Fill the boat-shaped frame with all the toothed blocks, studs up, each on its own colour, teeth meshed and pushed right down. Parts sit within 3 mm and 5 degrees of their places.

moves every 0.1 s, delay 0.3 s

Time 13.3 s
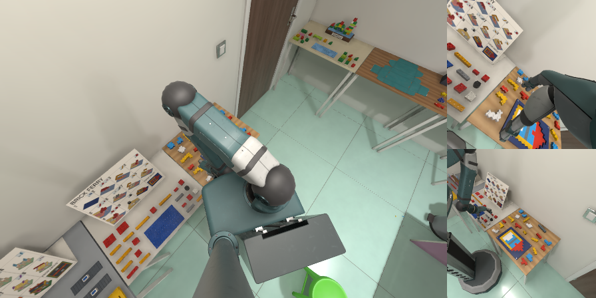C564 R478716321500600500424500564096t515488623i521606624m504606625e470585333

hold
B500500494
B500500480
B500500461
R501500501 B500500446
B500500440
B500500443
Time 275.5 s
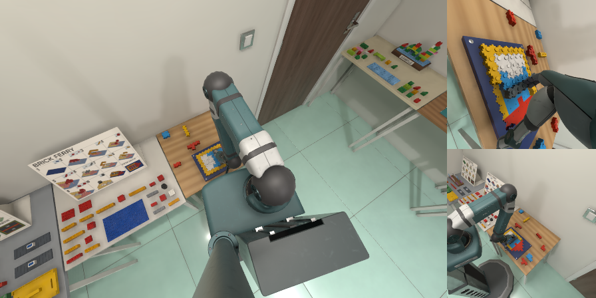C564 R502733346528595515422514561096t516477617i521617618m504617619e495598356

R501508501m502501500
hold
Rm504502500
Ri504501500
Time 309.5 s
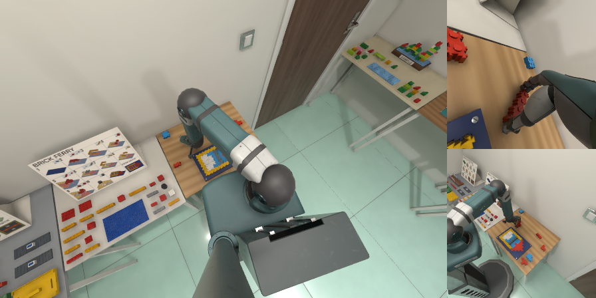C564 R443740376512597520414500550086t515498625i521598626m504600625e475601343

hold
Rt500499500i500501500m500501500
hold
hold
hold
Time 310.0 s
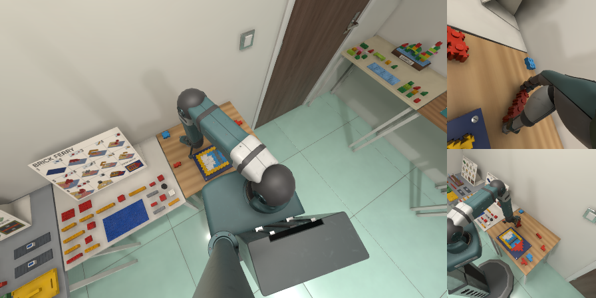C564 R443740376511597520414500550086t515498625i521598626m504600625e475601343

R499500501499501500500t500498500i500501500
R498500503498502501500
R498500503499502501500t500498500
hold
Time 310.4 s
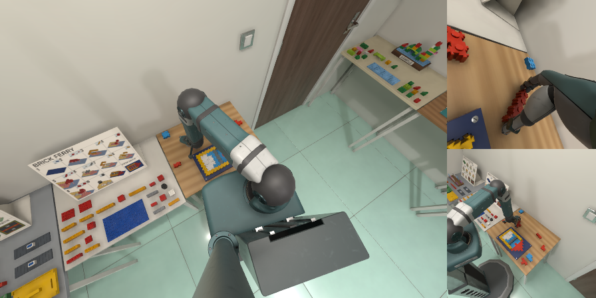C564 R443740376511597519414500551088t515496625i521599626m504601625e475601343

hold
Rt500498499i500502499m500493500
Rm500491500
Rt500499499i500501499m500491500
Rt501504500i500498500
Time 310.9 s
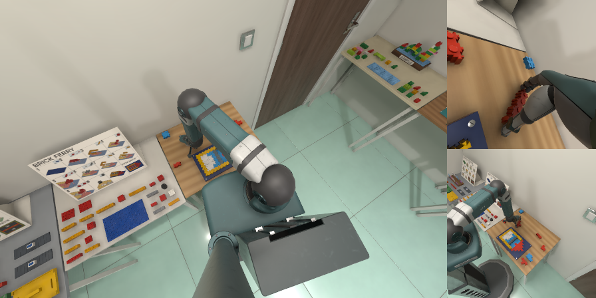C564 R443740377511598518415500552090t515494625i521600626m504600625e475601343

Ri500497500m500495500
Rt501506500i500496500m500494499
Rt501508500i500496500m500492499
Rt501511500i500497500m500490499
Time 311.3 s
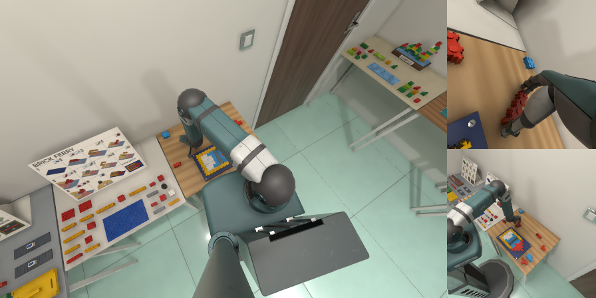C564 R443740377511598518415500552087t516494624i521599625m504593625e475601343

Rt500513501
Rt499514502i500498501m501491500
hold
hold
